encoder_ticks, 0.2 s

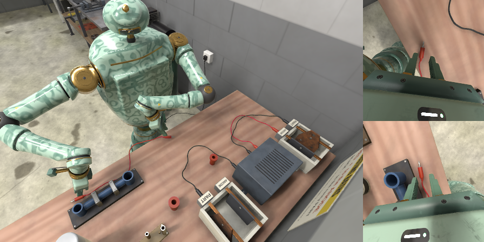R joints 47 87 -62 126 99 -112 -3, 305 -471 61, -6 -36 -93, -99 15 0, 30. L joints 75 -3 -97 115 129 -153 53, 274 -12 63, 24 28 -93, 78 -63 1, 30. Torso joints 399. Base. Camera 801 -320 842, -51 41 -76, 62 79 0
2577,3035,1340,3479,3172,771,2012,30,2897,2011,946,3354,3516,311,2648,30,399,0,0,2048

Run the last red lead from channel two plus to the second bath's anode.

2576,3033,1339,3474,3174,769,2016,30,2900,2006,943,3352,3517,317,2653,30,399,0,0,2048
